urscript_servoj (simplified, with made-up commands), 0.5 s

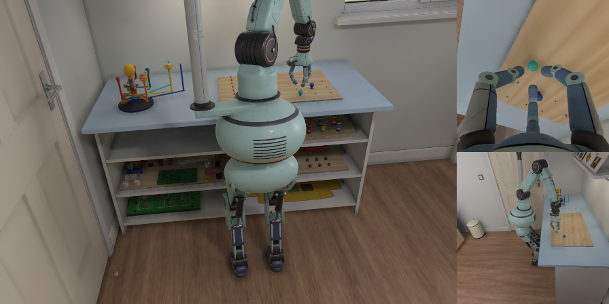R joints 41 32 119 11 24 -52, 305 -280 859, 0 0 -100, 100 2 0, 34, tips 0 -25 147, 22 12 147, -22 13 147. Torso joints 291. Base. Camera -1275 254 1536, 84 -9 -54, -14 -99 -5
servoj([0.7109, 0.5614, 2.0816, 0.2000, 0.4138, -0.9127])
rq_move(194)
set_thumb([0.000, -0.025, 0.147])
set_index([0.022, 0.012, 0.147])
set_middle([-0.022, 0.013, 0.147])
set_torso([0.291])
set_base([0.000, 0.000, 0.0000])

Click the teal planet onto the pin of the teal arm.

servoj([0.7018, 0.6682, 2.0618, 0.2479, 0.3273, -0.9553])
rq_move(192)
